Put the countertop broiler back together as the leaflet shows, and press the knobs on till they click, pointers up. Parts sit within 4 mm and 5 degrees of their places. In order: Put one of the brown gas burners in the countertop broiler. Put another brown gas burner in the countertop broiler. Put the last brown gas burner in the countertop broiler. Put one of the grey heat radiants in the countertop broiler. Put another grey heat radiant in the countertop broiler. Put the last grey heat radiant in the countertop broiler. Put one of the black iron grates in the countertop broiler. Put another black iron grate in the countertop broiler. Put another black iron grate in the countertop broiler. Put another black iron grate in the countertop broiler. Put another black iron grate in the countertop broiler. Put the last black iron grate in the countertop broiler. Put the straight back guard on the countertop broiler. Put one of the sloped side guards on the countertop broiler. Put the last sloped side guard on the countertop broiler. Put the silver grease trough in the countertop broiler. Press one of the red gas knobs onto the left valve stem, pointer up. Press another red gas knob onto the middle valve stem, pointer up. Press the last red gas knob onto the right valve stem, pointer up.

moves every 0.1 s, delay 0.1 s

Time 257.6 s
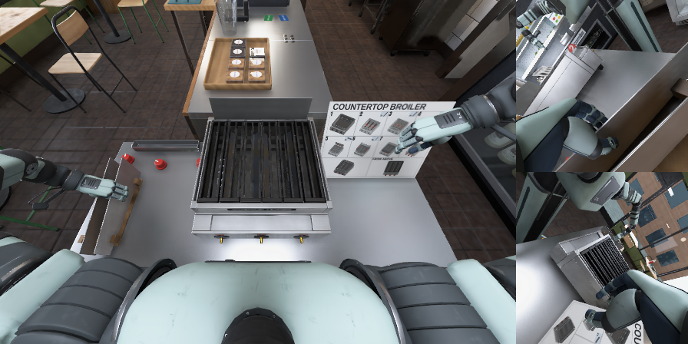C560 R597590317501600509400501500012t513522604i513557606m505537563r492534555e622543254 L381645307501600502400501504021t512477605i517443605m503444606r489443602e382553263 E500560

Lt500494500r500505500
L500500499t500494500i500505500m500506500r500505500
Lt500494500i500507500m500506500r500505500e502497503
Lt500499500i500507500m500506500r500505500
Li500507499m500506499r500506500
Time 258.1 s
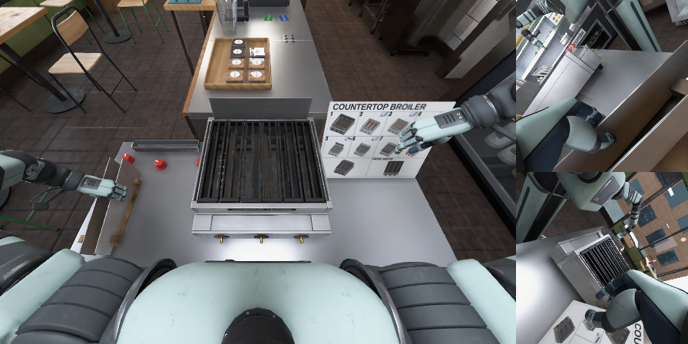C560 R597590317501600509400501500012t513522604i513557606m505537563r492534555e622543254 L381645307501600501400501504006t512471605i517452606m503453606r489452602e383552264 E500560

Lt501496499i500506499m500501499r500506500
Lt502486496i500506498m500502499r500506500
Lt503474489i499511495m500505497
Lt505464479i499517490m501509495r501506497
L502499499t506463477i499519489m501509495r502508496
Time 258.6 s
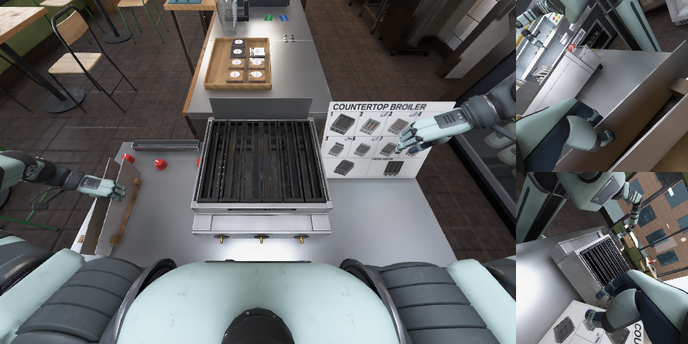C560 R597590317501600509400501500012t513522604i513557606m505537563r492534555e622543254 L381645307501600502400501504000t512467604i517458604m504457604r489457603e383552264 E500560

Li499519489m500510495
L502498499
L502495499499503499500m500509495e505494508
L501491500498507498500
L501485500498511497500
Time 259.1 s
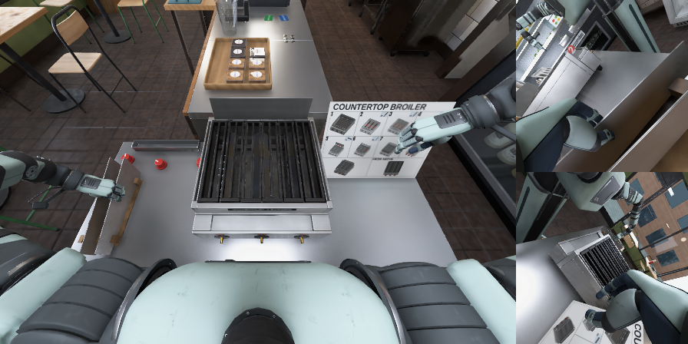C560 R597590317501600509400501500012t513522604i513557606m505537563r492534555e623543254 L381644307503600500400503509000t513467604i518458604m501458604r489459602e385551267 E500560

L501480501498513496500
L501472501498511497500
L502464503498509498500t504465477i498521487r501504498
L503454505
L503449506
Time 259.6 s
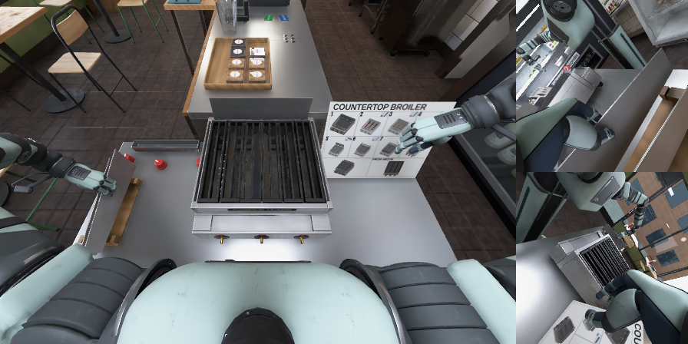C560 R597590317501600509400501500012t513522604i513557606m505537563r492534555e622543254 L381632308507600496404508526000t514465604i518456605m502459604r490461601e390546272 E500560

L506446508500500500500
L511449509t503466479i498523487e511476493
L523457513e510479492
L535468514e509483494
L545478516
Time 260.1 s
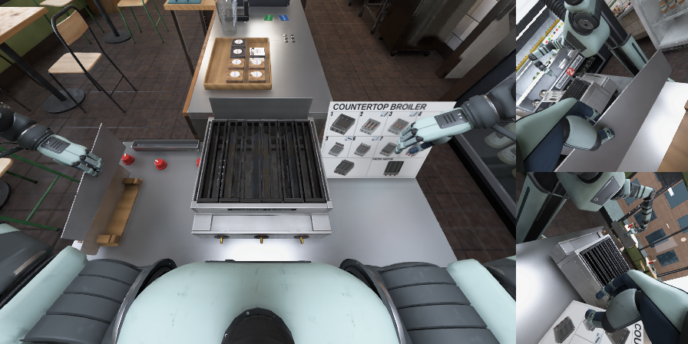C560 R597590317501600509400501500012t513522604i513557606m505537563r492534555e622543254 L390606315507600495404508526000t514465604i517455605m502459604r490461601e397530268 E500560

L549483516
L549486516500500499500t502466479i498524486m503509495
L549486516
L549487516
L549487515
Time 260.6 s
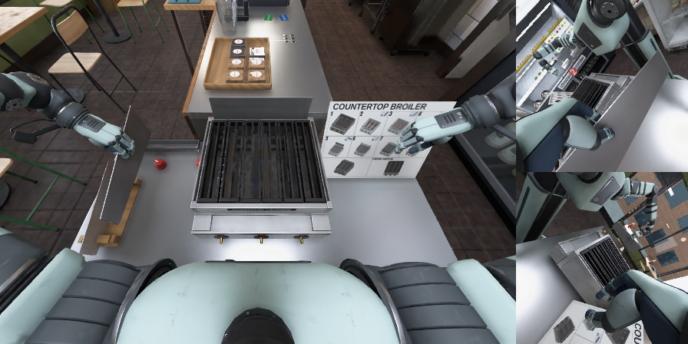C560 R597590317501600509400501500012t513522604i513557606m505537563r492534555e622543254 L416600323507600495404508526000t514465604i518455605m502459604r490461601e400527268 E500560

L549487514
L548488513
L547490512t501467479m503510494r500502499
L548491510
L547493508
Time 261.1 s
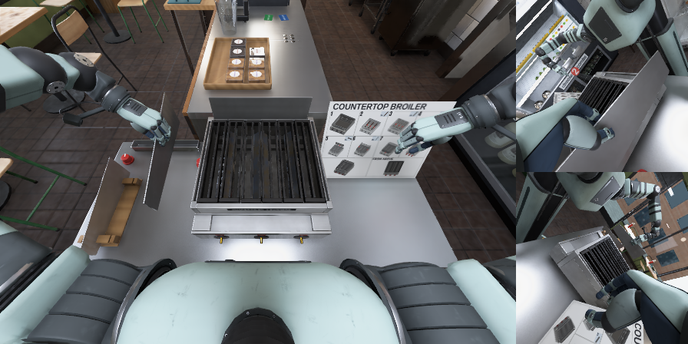C560 R597590317501600509400501500012t513522604i513557606m505537563r492534555e622543254 L439596330506600495404508526000t514465604i518455605m502459604r490461601e402527272 E500560

L547494507
L547495506
L546496505e511505519
L545497503500500500500
L545497502t500467479i498524485
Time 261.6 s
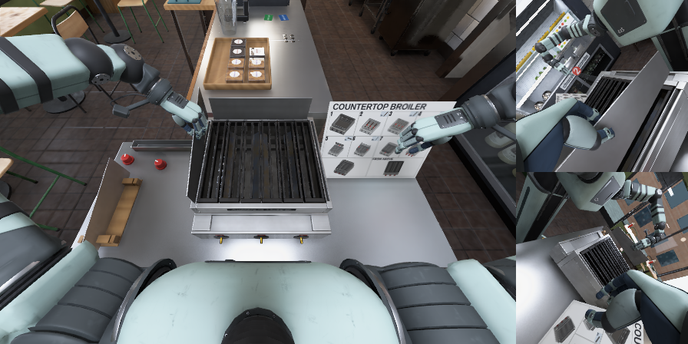C560 R597590317501600509400501500012t513522604i513557606m505537563r492534555e622543254 L464594333506600495404507526000t514465604i518455605m502459604r489461601e407528280 E500560

L545498502
L545498502
L545498502
L545498502
L545499502
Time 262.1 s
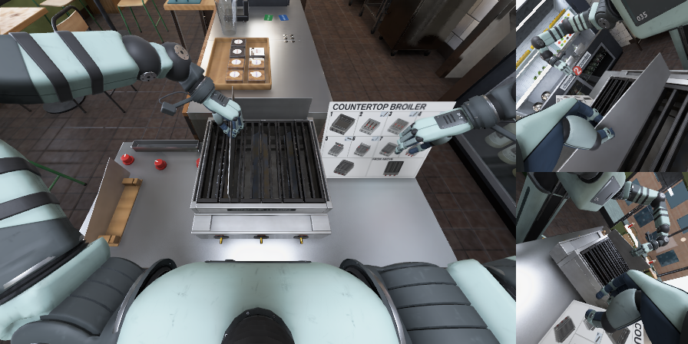C560 R597590316501600509400501500012t513522604i513557606m505537563r492534555e622543254 L490595335506600495404507526000t514465604i518455605m502459604r489461601e420529291 E500560

L544499502
L544498501t499467479m502510493
L544497502
L544498502
L545498502t498467479i498524485m500508495
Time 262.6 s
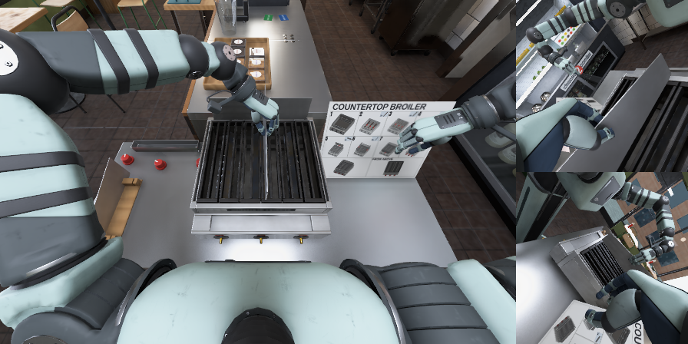C560 R597590316500600509400500500012t513522604i513557606m505537563r492534555e622543254 L512595336506600494404507526000t514465604i518456605m504458604r489461601e433531297 E500560

L544498501
L544498501m501510494r501502500
L544498501500500500500m503512492
L544498501m502511493r501503499
L544498501m500509495
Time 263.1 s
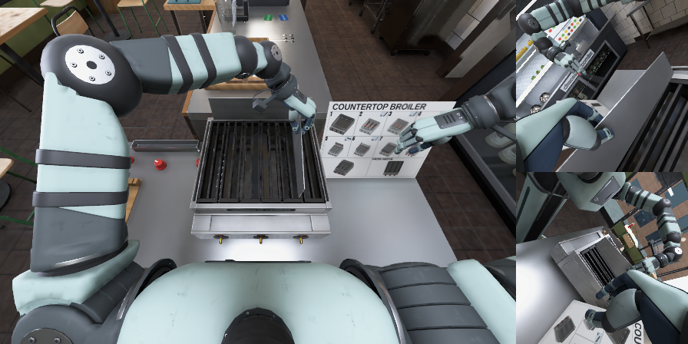C560 R597590316501600509400500500012t513522604i513557606m505537563r492534555e621543254 L536596337505600494404507526000t513465604i517456605m504458604r490460602e452535302 E500560

L542498501
L534498501
L526498500
L514497500
L505497499
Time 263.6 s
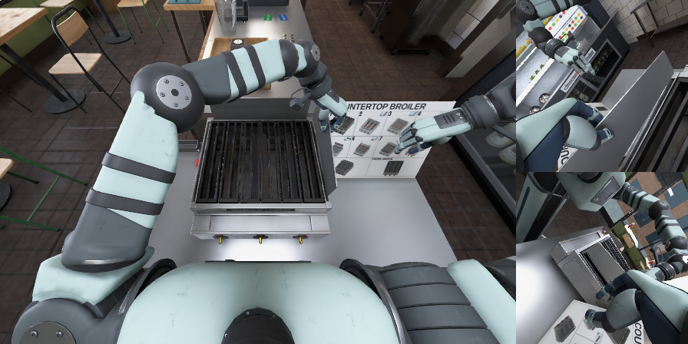C560 R596590316500600509400500500012t513522604i513557606m505537563r492534555e621543254 L554596338505600494404507526000t513465604i518456605m504458604r490460602e471542302 E500560

hold
hold
hold
hold
hold
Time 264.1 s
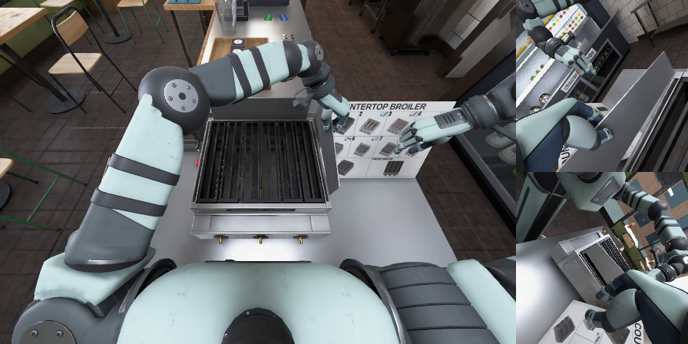C560 R596590316500600509400500500012t513522604i513557606m505537563r492534555e621543254 L555596338506600494404507526000t513465604i518456605m504458604r490460602e473543302 E500560

hold
L497497498
L496497497t498468480r501504498
hold
hold
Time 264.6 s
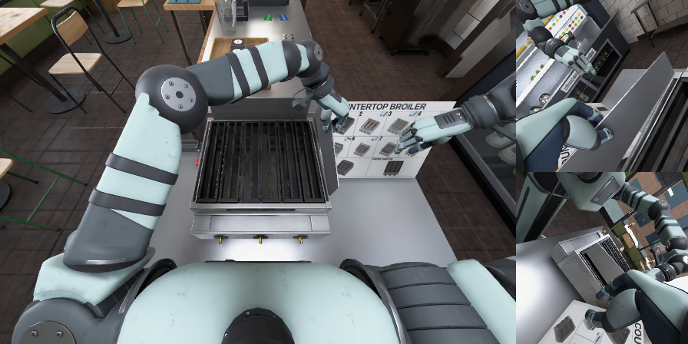C560 R596590316500600509400500500012t513522604i513557606m505537563r492534555e621543254 L555596338506600494404507526000t513465604i518456605m504458604r490460602e472543302 E500560

hold
L499502499500499500500
L499506499500498500500
L498507498500498501500
L498505499
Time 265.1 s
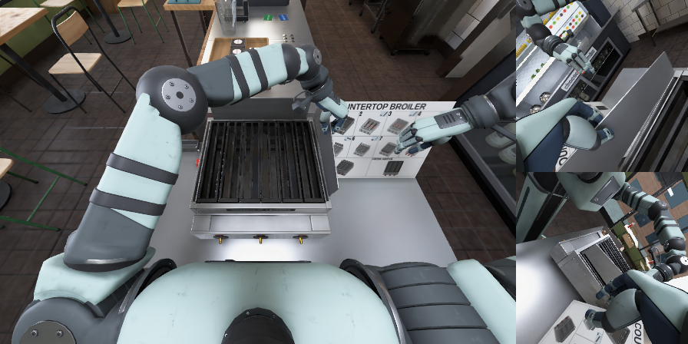C560 R596590316500600509400500500012t513522604i513557606m505537563r492534555e621543254 L555599338505600494403506524000t513465604i518456605m504458604r490460602e472543303 E500560

L498503499501499500500
L498500498501499500500
L498498498
hold
hold
